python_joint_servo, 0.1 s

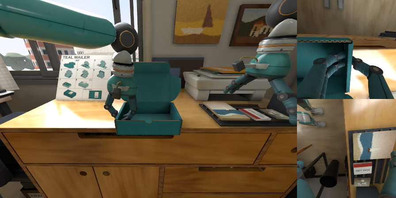R joints 66 69 -46 99 82 -95 44, 482 -314 88, -1 -1 -100, 100 -3 -1, 126, tips 0 -102 126, 12 102 129, -12 102 129. L joints 90 38 -78 86 80 -88 -24, 499 92 33, 1 14 -99, 2 99 14, 3, tips 0 13 144, 12 -8 144, -12 -8 144. Torso joints 465. Base. Head 0 23. Camera 200 0 229, 92 0 -39, 0 -100 0
right.servo_j([1.144, 1.196, -0.810, 1.726, 1.431, -1.663, 0.765])
right.gripper.move(0.126)
right.move_thumb(0.000, -0.102, 0.126)
right.move_index(0.012, 0.102, 0.129)
right.move_middle(-0.012, 0.102, 0.129)
left.servo_j([1.562, 0.663, -1.359, 1.506, 1.402, -1.536, -0.413])
left.gripper.move(0.003)
left.move_thumb(0.000, 0.013, 0.144)
left.move_index(0.012, -0.008, 0.144)
left.move_middle(-0.012, -0.008, 0.144)
torso.move(0.465)
base.move(0.000, 0.000, 0.000)
head.move(0.000, 0.401)

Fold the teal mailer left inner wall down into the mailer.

right.servo_j([1.148, 1.189, -0.814, 1.712, 1.429, -1.665, 0.758])
right.move_thumb(0.000, -0.102, 0.125)
left.servo_j([1.561, 0.656, -1.362, 1.491, 1.401, -1.534, -0.423])
left.gripper.move(0.001)
left.move_thumb(0.000, -0.013, 0.129)
left.move_index(0.012, 0.011, 0.134)
left.move_middle(-0.012, 0.010, 0.135)
base.move(0.004, 0.000, 0.000)
head.move(-0.002, 0.398)
